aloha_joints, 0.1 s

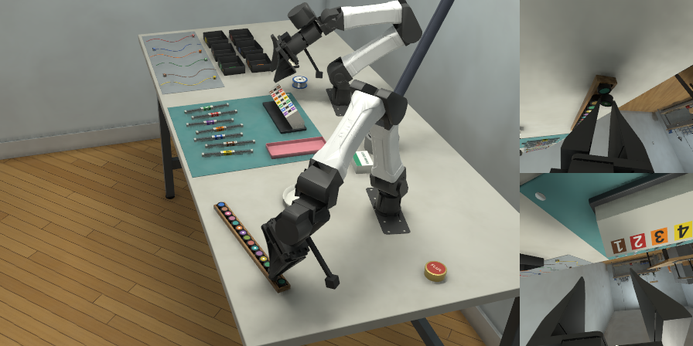R joints -3 -55 151 30 86 -4, 285 -303 106, 81 3 -59, -4 100 -1, 75. L joints -46 20 102 47 57 -101, 380 550 35, 50 -27 -82, 78 56 28, 20. Camera 531 1583 1011, -9 -82 -56, -100 10 1
[-0.803, 0.352, 1.788, 0.820, 0.995, -1.771, 0.26, -0.051, -0.954, 2.642, 0.519, 1.503, -0.067, 1.00]

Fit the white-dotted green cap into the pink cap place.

[-0.791, 0.352, 1.788, 0.827, 1.020, -1.743, 0.23, -0.051, -0.954, 2.642, 0.519, 1.503, -0.067, 1.00]
